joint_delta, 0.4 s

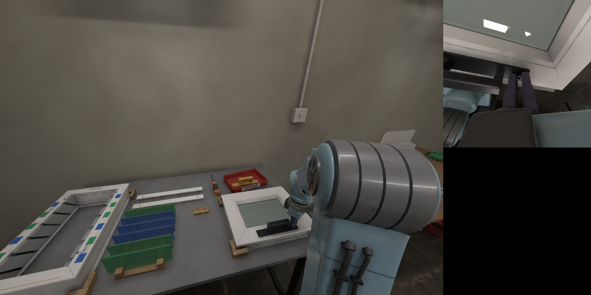R joints 17 8 -17 124 -12 56 -77, 367 -192 64, 1 -1 -100, 46 -89 1, 7. Torso joints 354. Camera 30 165 557, 90 -20 -40, -22 -98 0

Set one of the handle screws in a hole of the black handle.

R451507447496513503959493
